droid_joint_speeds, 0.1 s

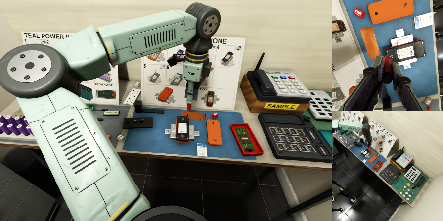R joints -51 113 79 105 65 94 -131, 680 -52 947, 0 0 -100, -96 29 0, 13. Torso joints 589. Base. Head 4 45. Camera 237 5 1321, 70 5 -71, 6 -100 0

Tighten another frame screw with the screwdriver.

[0.01, -0.03, -0.01, 0.01, 0.03, 0.02, -0.05, 1.00, -0.005, 0.000, 0.000, 0.00, 0.00, 0.00]
